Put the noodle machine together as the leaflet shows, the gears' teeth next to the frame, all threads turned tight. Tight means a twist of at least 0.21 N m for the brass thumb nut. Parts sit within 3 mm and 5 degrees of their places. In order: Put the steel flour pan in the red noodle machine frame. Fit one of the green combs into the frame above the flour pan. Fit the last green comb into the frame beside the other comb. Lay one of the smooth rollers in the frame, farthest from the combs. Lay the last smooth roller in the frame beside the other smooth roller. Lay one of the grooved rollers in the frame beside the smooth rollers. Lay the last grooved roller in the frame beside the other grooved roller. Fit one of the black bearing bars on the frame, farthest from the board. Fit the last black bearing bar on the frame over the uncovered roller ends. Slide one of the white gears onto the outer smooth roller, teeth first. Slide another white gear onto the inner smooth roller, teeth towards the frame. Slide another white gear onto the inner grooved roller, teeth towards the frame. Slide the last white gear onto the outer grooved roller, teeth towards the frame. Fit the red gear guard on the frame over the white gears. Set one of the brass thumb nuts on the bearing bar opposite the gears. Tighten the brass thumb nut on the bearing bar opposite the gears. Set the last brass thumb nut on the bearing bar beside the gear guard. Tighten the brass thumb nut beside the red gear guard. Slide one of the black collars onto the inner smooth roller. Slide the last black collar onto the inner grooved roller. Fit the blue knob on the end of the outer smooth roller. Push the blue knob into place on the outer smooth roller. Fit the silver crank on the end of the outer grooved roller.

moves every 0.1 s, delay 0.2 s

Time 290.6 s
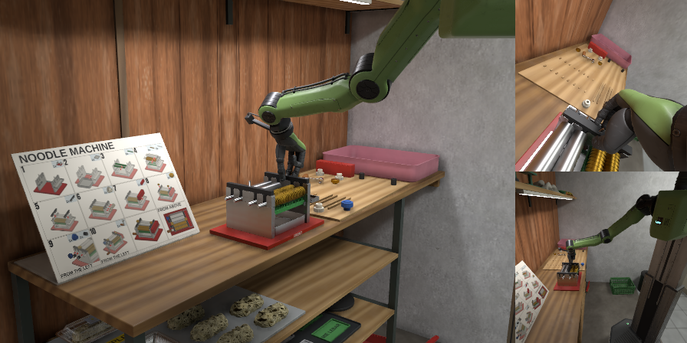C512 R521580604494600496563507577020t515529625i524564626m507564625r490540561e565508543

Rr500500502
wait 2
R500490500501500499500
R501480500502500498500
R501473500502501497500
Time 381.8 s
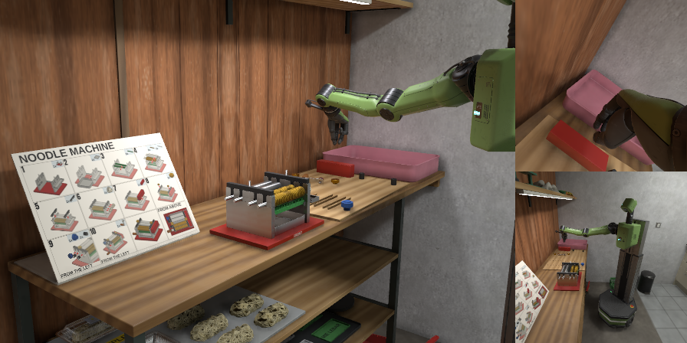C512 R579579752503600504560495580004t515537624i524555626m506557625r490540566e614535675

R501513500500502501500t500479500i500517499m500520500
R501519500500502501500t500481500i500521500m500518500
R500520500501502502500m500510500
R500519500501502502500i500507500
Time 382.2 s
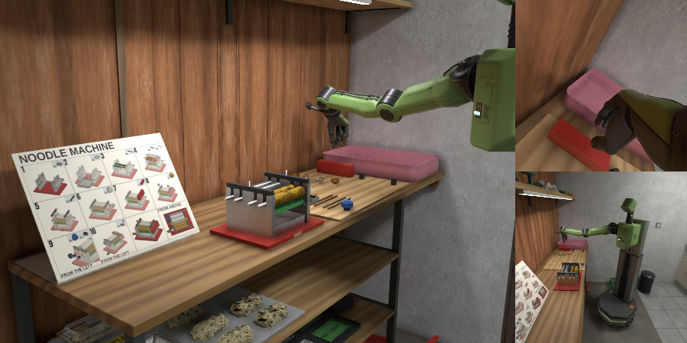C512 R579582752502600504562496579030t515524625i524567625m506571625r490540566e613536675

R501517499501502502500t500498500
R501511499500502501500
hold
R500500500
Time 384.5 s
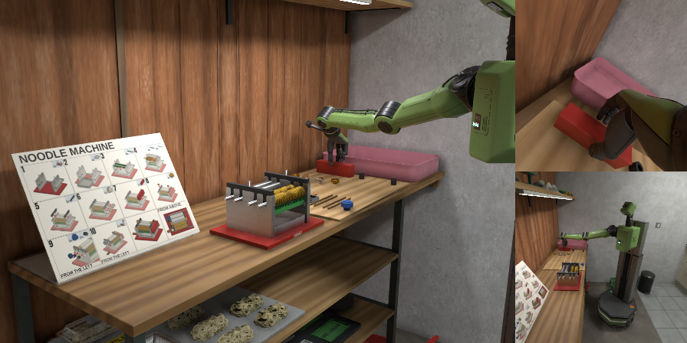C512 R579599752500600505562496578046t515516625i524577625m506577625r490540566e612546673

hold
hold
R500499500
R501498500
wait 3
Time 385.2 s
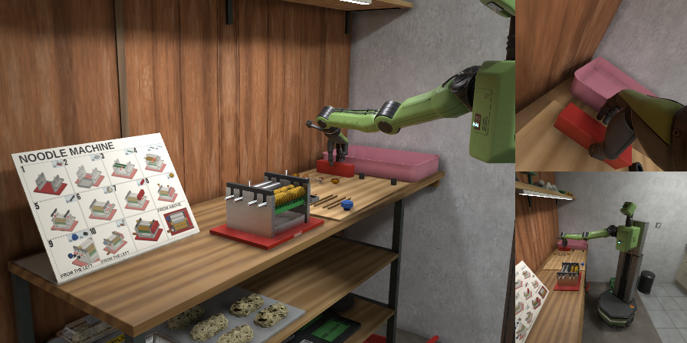C512 R579599752500600504562496578046t515516625i524577625m506577625r490540566e612546673

hold
hold
hold
hold
R500500499
R500501499499500500500
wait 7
R499499500501500500500
Rt500505500i500496500m500496500
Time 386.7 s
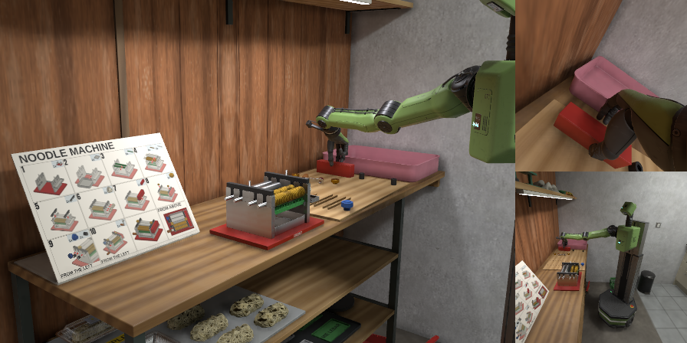C512 R579599752500600504562497578046t515516625i524577625m506577625r490540566e612545673

Rt500506500i500495500m500495500
Rt500506500i500495500m500495500
Rt500505500i500495500m500495500
Rt500504500i500495500m500495500
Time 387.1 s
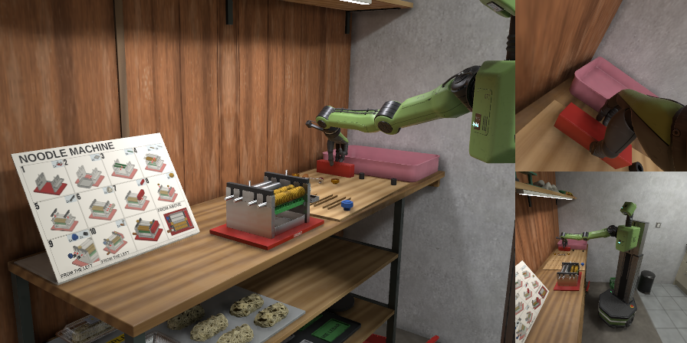C512 R579599752500600504562496578037t515521625i524573625m506573625r490540566e612546673

Rt500500499i499500500m500495500
Rt500504499i499499500m500499500
Rt501510498i500497499m500498499r500500497
Rt501512498i500495499m500497498
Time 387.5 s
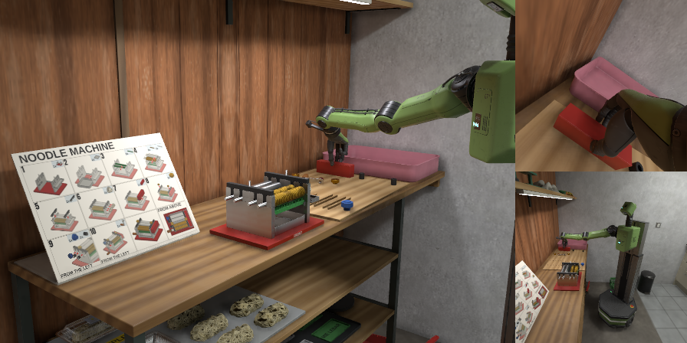C512 R579599752500600504562496578033t515522624i523571626m506569626r490540566e612546673

Rr500500497
Ri499494499m500495498r500500497
Rr500500497
Rr500500497
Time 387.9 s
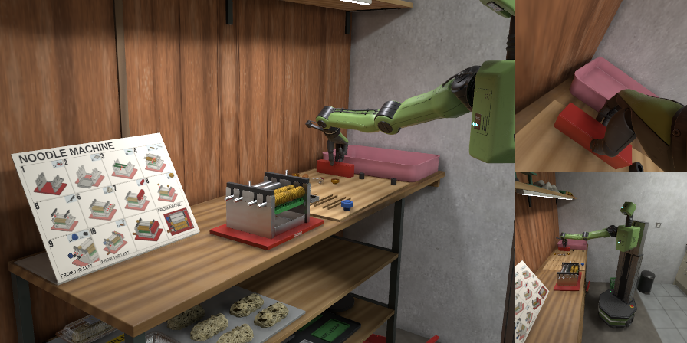C512 R579599752500600504562496578031t515524624i524571625m506570625r490540563e612546673

R500498500500501500500
R500490500500502500500r500501497
R500479500500503500500
R500466500
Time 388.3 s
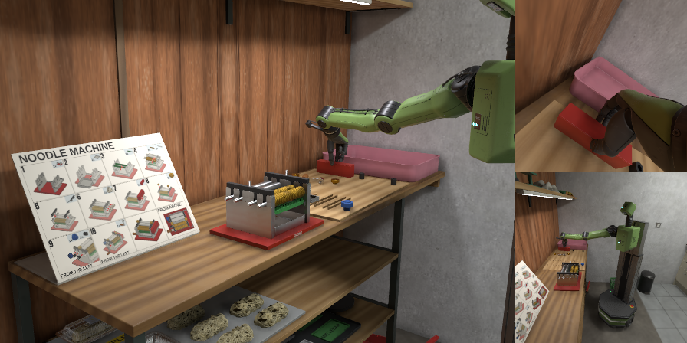C512 R579599752500600504562496578031t515524624i523570625m506570625r490540559e612546673

R500457499500502500500r500501499
R500454499500501501500
R501457499
R501465499501500501500r500501499
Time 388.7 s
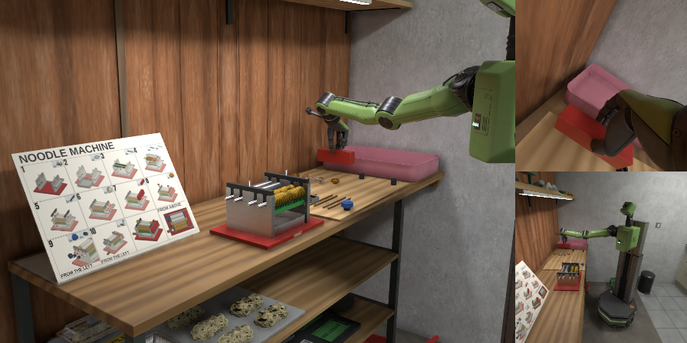C512 R579584752500600505565496576031t515524624i523570625m506570625r490542557e613542675

R501473499
R501485499
hold
hold
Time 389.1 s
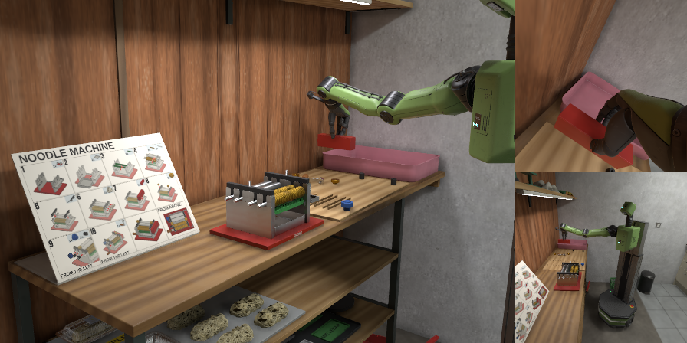C512 R579571752498600506565497576031t515524624i523570625m506570625r490543556e615538677

hold
hold
hold
R500496500
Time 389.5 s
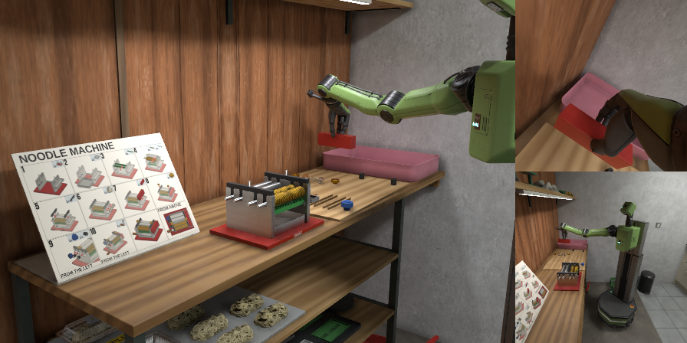C512 R579570752498600506565497576031t515524624i523570625m506570625r490543556e615538677

R500490500e500491500
R500483500500500500500e500482500
R499477499e499477500
R500473499e500476500
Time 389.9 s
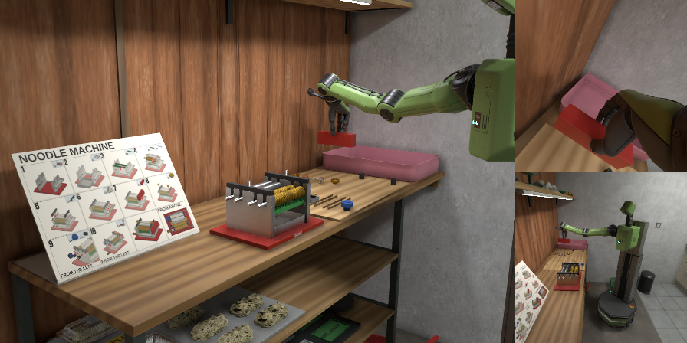C512 R579568752498600506565497576031t515524624i523570625m506570625r490543556e615536677

R500470500e500475501
R500472500e500475501
R499476500e500477500
R499476500e500477500
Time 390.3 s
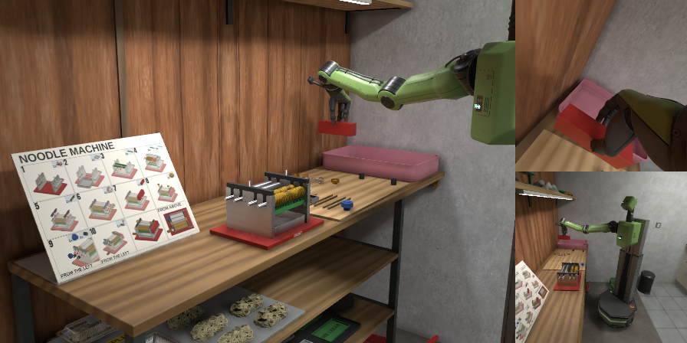C512 R579556752498600506565497576031t515524624i523570625m506570625r490543556e615526677

R500475500e500477500
R500475499e500477500
R500476500e500477500
R500477500e500477500
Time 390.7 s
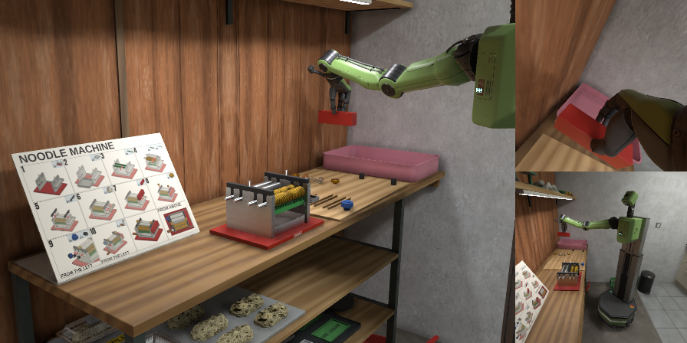C512 R579546752498600506565497576031t515524624i523570625m506570625r490543556e615516677

R500477500e500477500
R499478499e499478500
R499482499e499479499
R500488500e499486499
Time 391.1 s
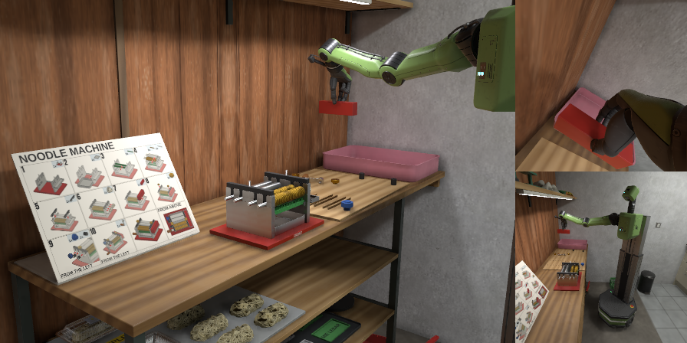C512 R579538752498600506565497576031t515524624i523570625m506570625r490543556e615506677

hold
hold
hold
hold
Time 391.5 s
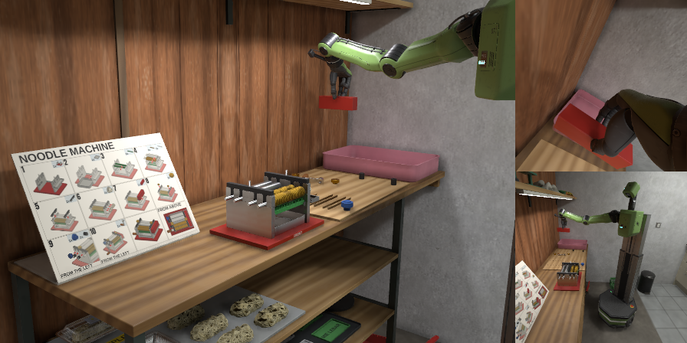C512 R579533752498600506565497576031t515524624i523570625m506570625r490543556e615500677

hold
R488506491500497500500
R474515482501493499500
R462525473502489499500
R457533465503487499500
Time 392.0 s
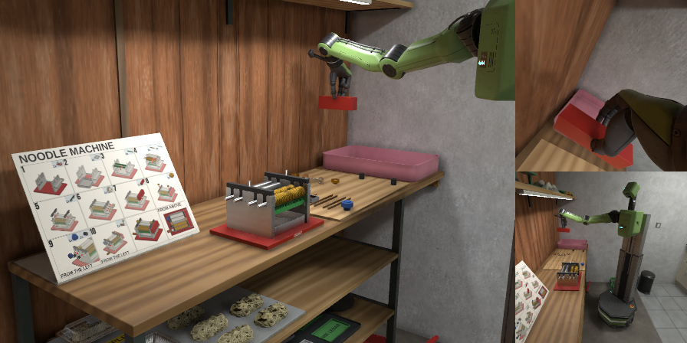C512 R578534751498600506564497577031t515524624i523570625m506570625r490543556e615501677

R455543456503484499500
R458551448503481500500
R465558444503478500500
R476562441503476500500
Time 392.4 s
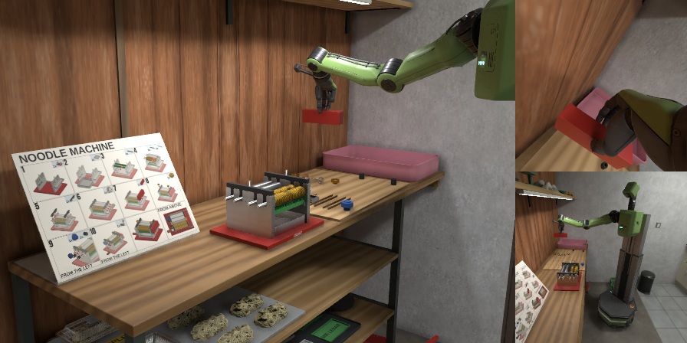C512 R560548736498600509548493587031t515524624i523570625m506570625r490543556e612513671

R491564438503473501500
R505560436504469501500
R516544433504463502500
R521526433504460503500
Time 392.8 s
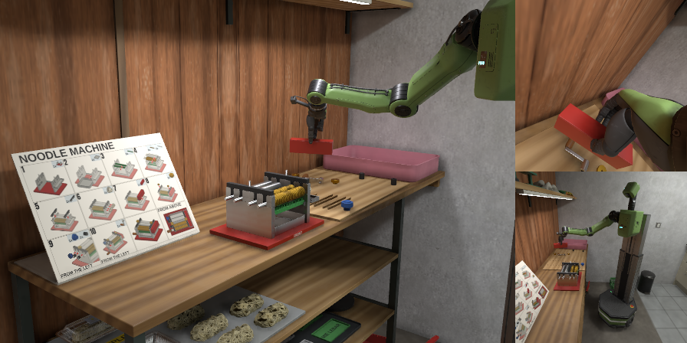C512 R550574712495599513515488598031t515524624i523570625m506570625r490543556e622533663

R524516437503457503500
R526512446503455503500
R524512469502456502500
R518513498500460501500
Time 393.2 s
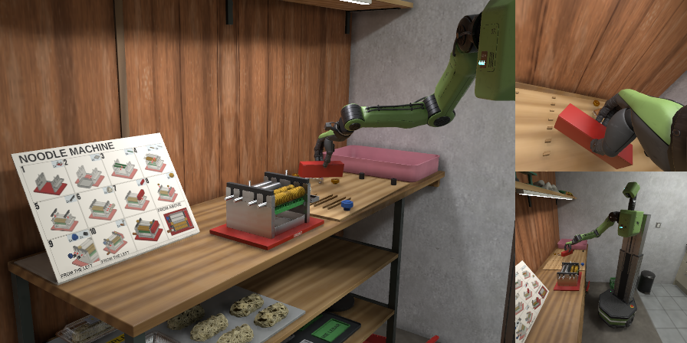C512 R559587685484598513461481590031t515524624i523570625m506570625r490543556e651537665

R504500510499459500500
R485479503499455500500
R468458487499452499500
R458443472500450499500
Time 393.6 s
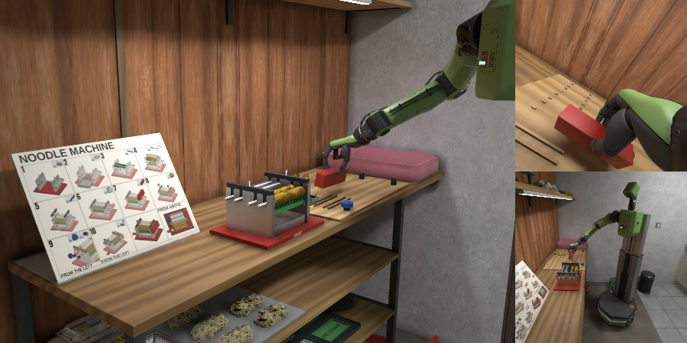C512 R566591680477597502417479551031t515524624i523570625m506569625r490543556e661513680

R460437464500452500500
R467436463500456500500
R478440468499463500500
R487446473499469500500
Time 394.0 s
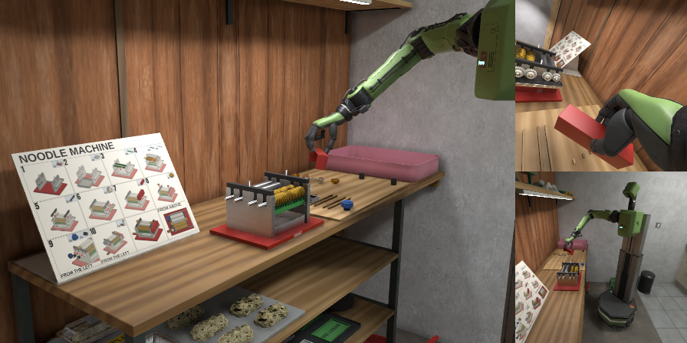C512 R551570670482597487403480485031t515524624i523570625m506569625r490543556e638481686

R493455479500475500500
R497465484500481500500
R499477490500488500500
R501489495
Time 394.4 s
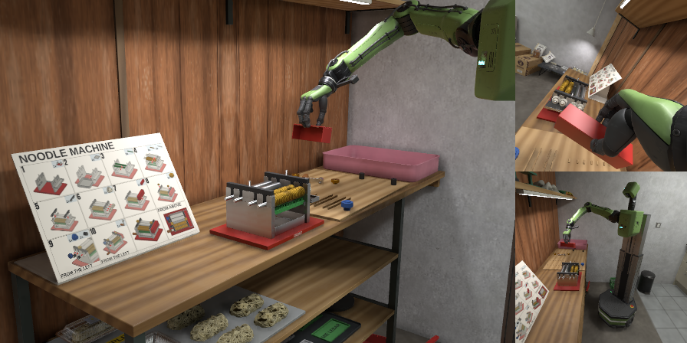C512 R544548658490598480421480442031t515524624i523570625m506569625r490543556e624463682

R501497499
hold
hold
hold
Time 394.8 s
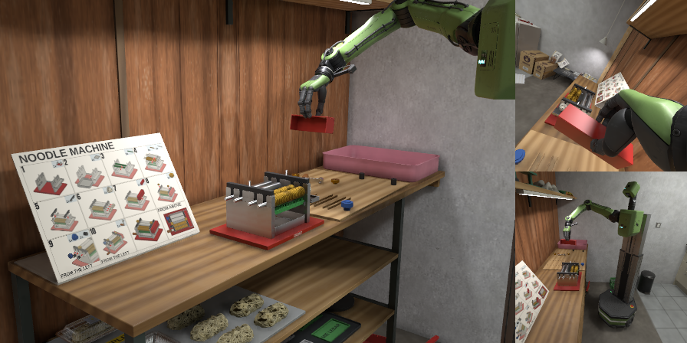C512 R544541655493598479427481434031t515524624i523570625m506569625r490543556e622459680

Re500502499
R500502499e500505500
R500508500e500510500
R500514500e500516500
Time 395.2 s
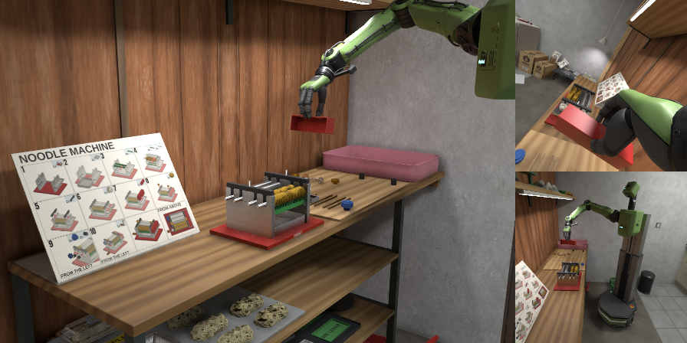C512 R544542655493598479427480434031t515524624i523570625m506569625r490543556e623459680

R499520500e500520500
R499525500e500523500
R499526499e500524500
R499525499e500524500
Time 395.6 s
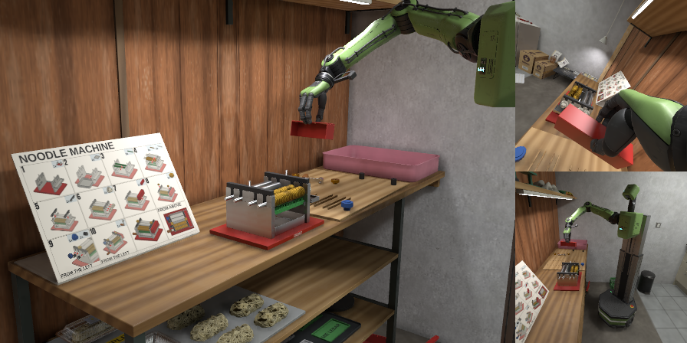C512 R544548655492598479427480434031t515524624i523570625m506569625r490543556e623465680

R499523500e500523500
R499523500e500523500
R499523500e500523500
R499524499e500523500
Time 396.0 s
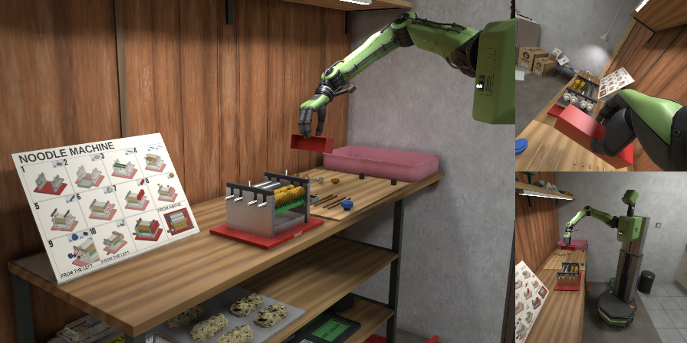C512 R544558655492598480427481434031t515524624i523570625m506569625r490543556e623475680

R499522499e500522500
R499522500e500522500
R499522500e500523500
R499523500e500523500
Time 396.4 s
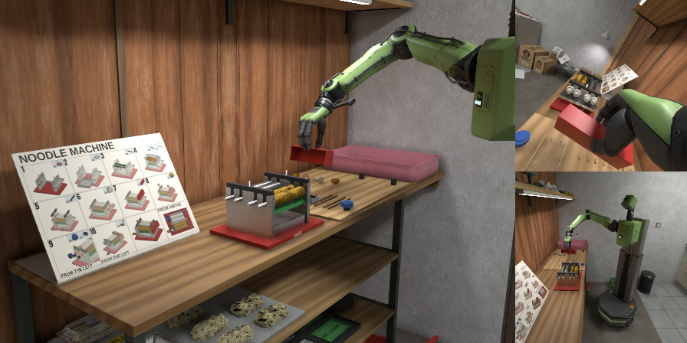C512 R544567655492598480427481435031t515524624i523570625m506569625r490543556e623485680

R499523500e500523500
R499522500e500523500
R499519499e500521500
R499513499e500517500
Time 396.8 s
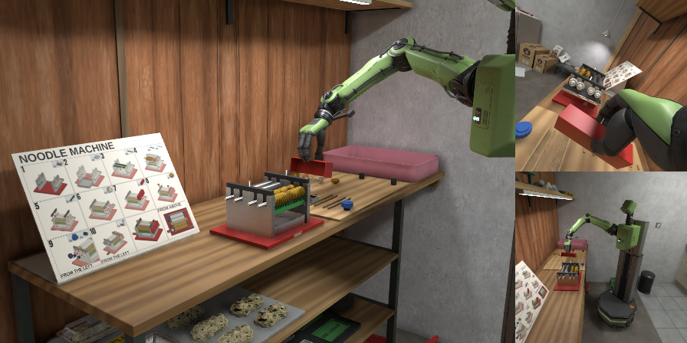C512 R544578655492598480427481434031t515524624i523570625m506569625r490543556e623495680

R500506500e500510500
hold
hold
R501500499500500500500
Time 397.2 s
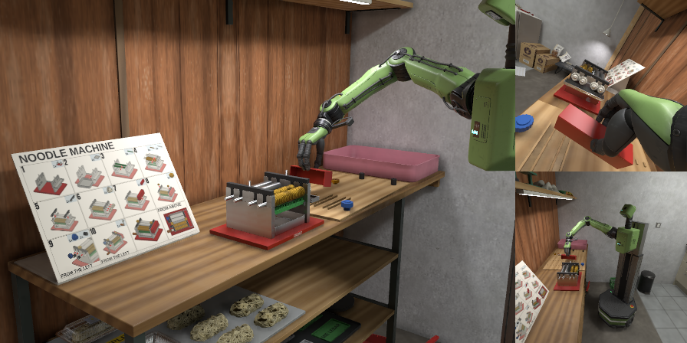C512 R544584655493597479427480434031t515524624i523570625m506569625r490543556e622502680

hold
R500500500
R498492507499500501500
R495480517497501502500
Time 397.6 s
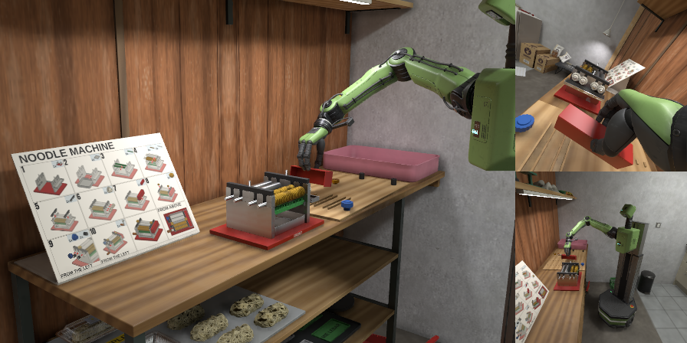C512 R544584655493597479427480434031t515524624i523570625m506569625r490543556e623502680

R494468528494501502500
R496461536493502503500
R500460539493502504500
R504463536494502504500
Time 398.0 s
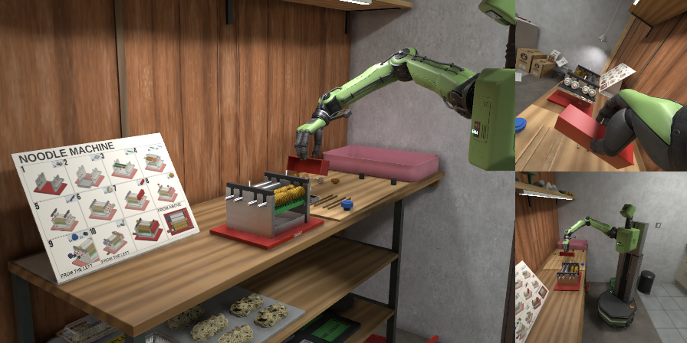C512 R542577661490596474427476436031t515524624i523570625m506569625r490543556e624502681

R506469529495501503500
R506475522496501502500
R504485513
R502493505499500501500
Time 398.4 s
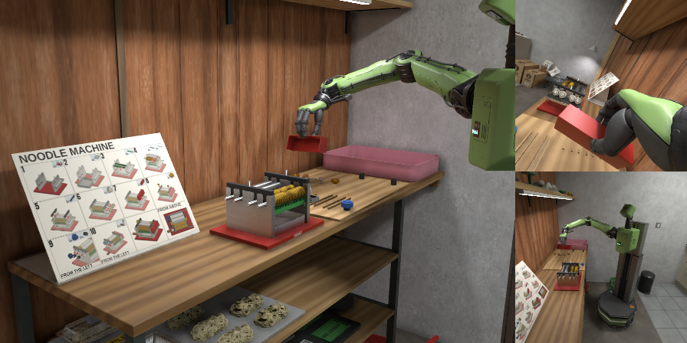C512 R543560677484592465427465441031t515524624i523570625m506569625r490543556e629504682

hold
R500500500500500500500m499496500
hold
B500500496
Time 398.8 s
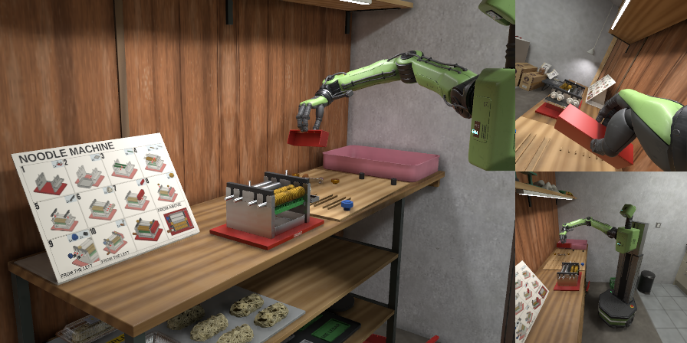C512 R544557680483592464428463442031t515524624i523570625m506569625r490543556e630504683

B500500487
B500500473
B500500459
R502499501 B500500447
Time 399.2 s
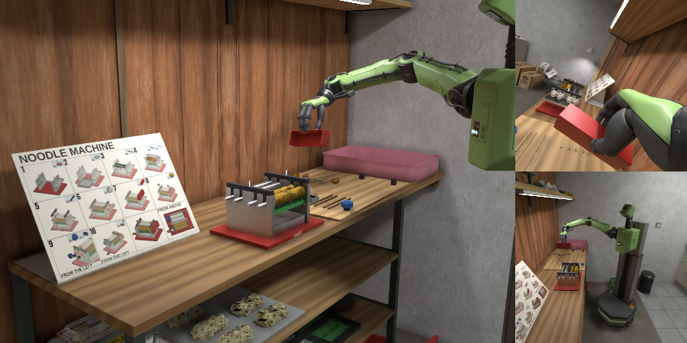C512 R546557683482592465426464443031t515524624i523570625m506570626r490543556e631504683

B500500437
R501500501 B500500430
B500500425
R501499500 B500500423
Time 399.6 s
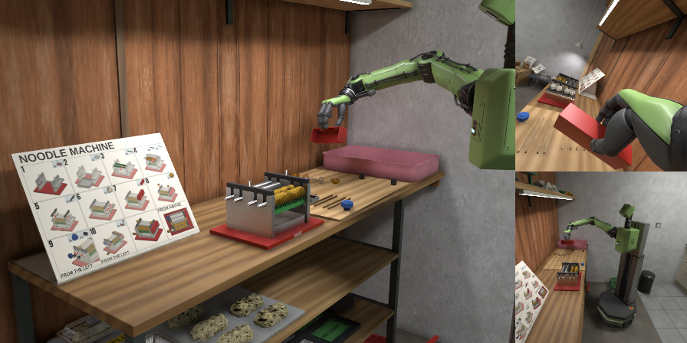C512 R568557701477592468418464456031t515524624i523570625m506570626r490543556e649504687

B500500423
B500500425
B500500429
B500500437
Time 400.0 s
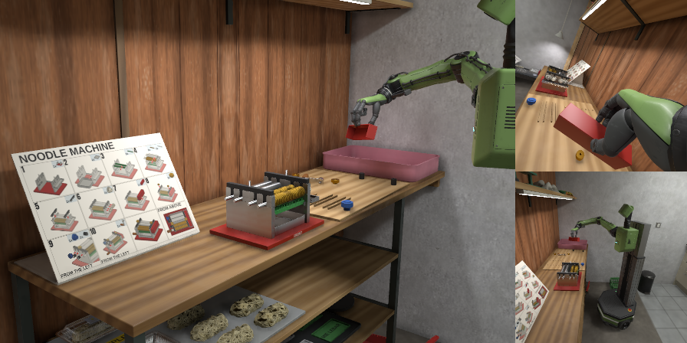C512 R603557720470592474410464476031t515524624i523570625m506570626r490543556e678504689

B500500447
B500500458
R498500499 B500500470
B500500484
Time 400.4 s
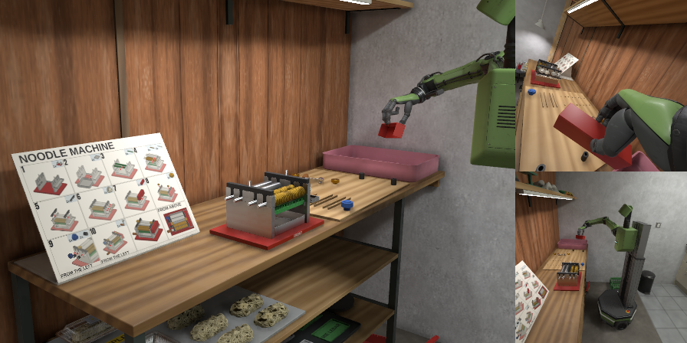C512 R629557729466592479407463490031t515524624i523570625m506570626r490543556e702504685

R497499499 B496500495
R498499499 B483500500
Rm500495498 B467500501
B455500501
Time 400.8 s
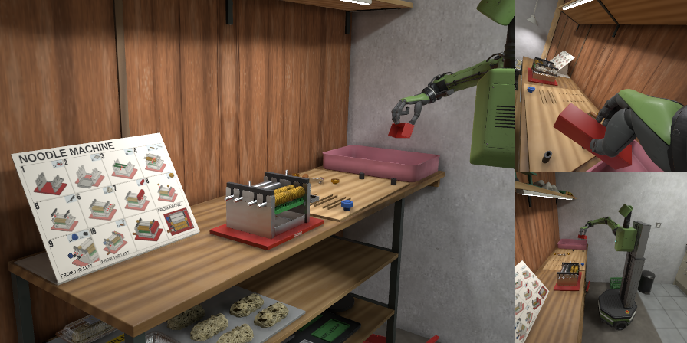C512 R639558731465592481407464496031t515524624i523570625m506570626r490543556e710504682

B453500500
B460500500
B475500500
B491500502
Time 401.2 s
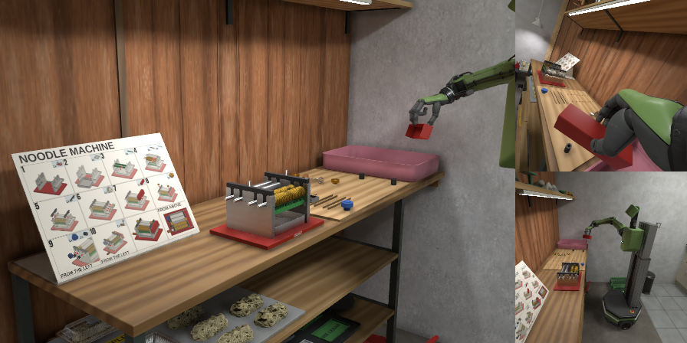C512 R653557721465592481407463496031t515524624i523570625m506569625r490543556e723504673

B501500508
B502500518
B501500529
R499498498 B500500538
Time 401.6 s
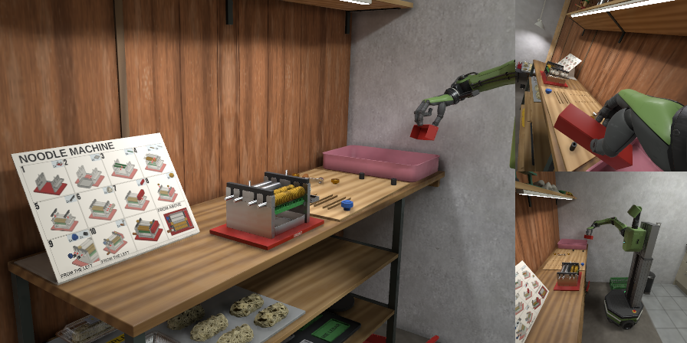C512 R655557718465592481407463494031t515524624i523570625m506569625r490543556e728504670

R499499498 B500500547
R498500499 B500500556
B500500563
R499499499 B500500569
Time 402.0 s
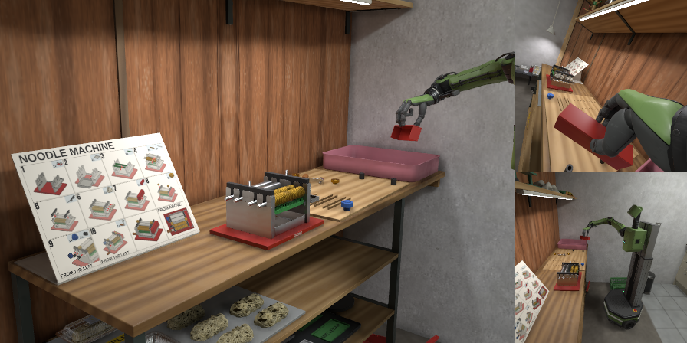C512 R635557712468592477408463483031t515524624i523570625m506569625r490543556e714504674

B500500574
B500500578
B500500581
B500500583
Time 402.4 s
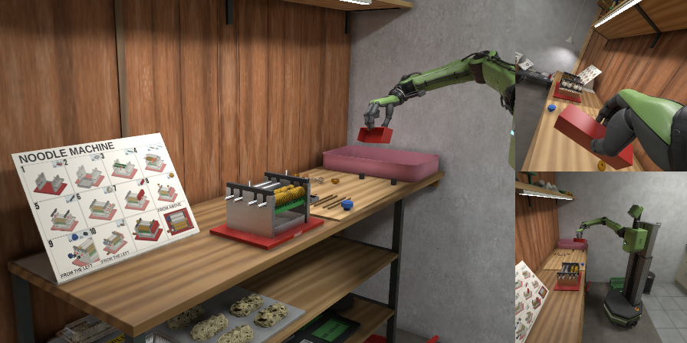C512 R602557697473592470414464465031t515524624i523570625m506569625r490543556e689504676

R500499499 B500500584
B500500582
R500499499 B500500579
B500500575
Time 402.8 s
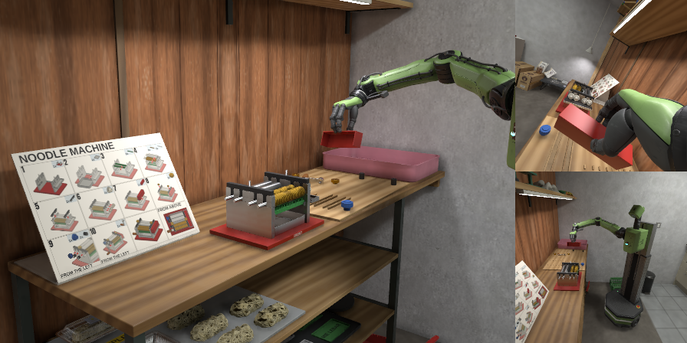C512 R568557672481592465425464445031t515524624i523570625m506569625r490543556e658504673

B500500571
B500500566
B500500558
B500500549
